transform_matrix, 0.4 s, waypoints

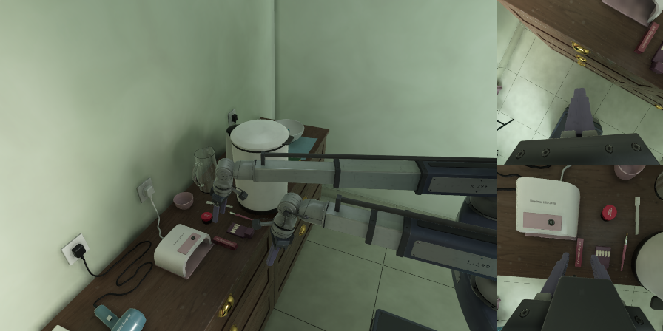R 922 121 167, 23 0 -97, 0 -100 0, 43. L 652 240 169, 22 15 -96, 56 -83 0, 0. Camera 362 858 1020, 40 -72 -57, -89 -46 -5
right matrix: 0.973 0.002 0.230 0.922 0.003 -1.000 -0.001 0.121 0.230 0.002 -0.973 0.167; gripper: 0.043
left matrix: 0.798 0.561 0.217 0.652 0.541 -0.828 0.148 0.240 0.263 -0.001 -0.965 0.169; gripper: 0.000

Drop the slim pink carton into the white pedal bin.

right matrix: 0.970 0.002 0.242 0.921 0.003 -1.000 -0.001 0.121 0.242 0.002 -0.970 0.066
left matrix: 0.796 0.561 0.228 0.652 0.539 -0.828 0.155 0.240 0.276 -0.001 -0.961 0.067
